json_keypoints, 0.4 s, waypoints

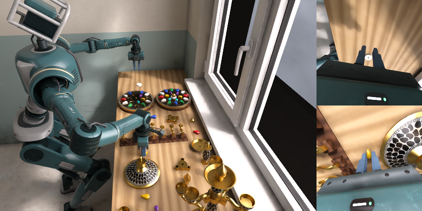R 366 -364 708, 0 0 -100, -31 -95 0, 14. L 554 364 783, 1 -1 -100, 94 -35 1, 21. Base. Camera 158 -1090 1505, 30 76 -57, 93 -36 0
{"right": {"points": [365.9, -363.9, 827.6, 371.3, -347.6, 707.7, 360.9, -379.9, 707.6]}, "left": {"points": [552.6, 364.2, 902.8, 573.1, 356.4, 783.0, 534.6, 370.6, 782.5]}, "base": [0.0, 0.0, 0.000]}

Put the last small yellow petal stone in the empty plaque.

{"right": {"points": [367.5, -353.9, 866.0, 372.0, -340.5, 746.0, 363.5, -367.0, 746.0]}, "base": [0.1, 0.0, 0.000]}
